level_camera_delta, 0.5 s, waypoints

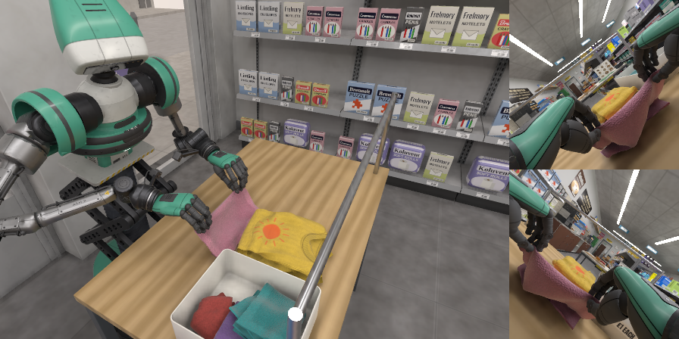R -146 568 604, 57 81 -12, 80 -58 -17, 4, tips 16 40 122, 20 59 125, 4 59 125, -13 55 122, -27 57 109. L -69 568 759, 41 82 -39, -60 57 56, 0, tips 15 -43 122, 21 -59 125, 4 -58 125, -12 -54 121, -27 -56 109. Base. Camera 666, -1 55 84, 100 2 0

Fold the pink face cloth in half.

R502488500500500499496t500504498i500496499m500498499r500500500l500500500 L502486500500500500499t501495498i499504499m500502499r500500500l500498500 B500499500
